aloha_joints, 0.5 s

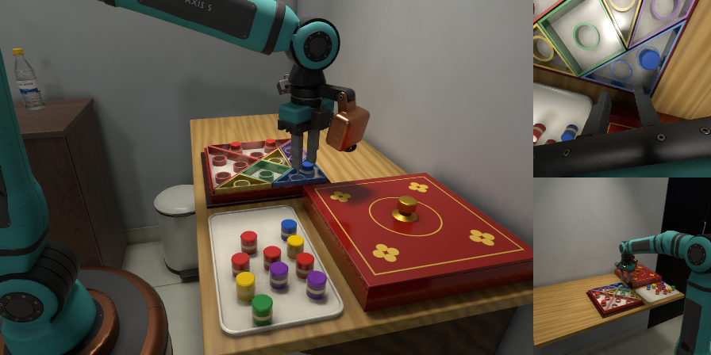R joints -4 -1 109 0 71 57, 636 42 76, 0 1 -100, 80 60 1, 33. Camera 499 -579 366, 8 88 -46, 100 -10 0
[-0.070, -0.010, 1.906, 0.008, 1.239, 0.995, 0.30]

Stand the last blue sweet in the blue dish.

[0.140, -0.070, 1.970, -0.001, 1.241, 0.789, 0.30]
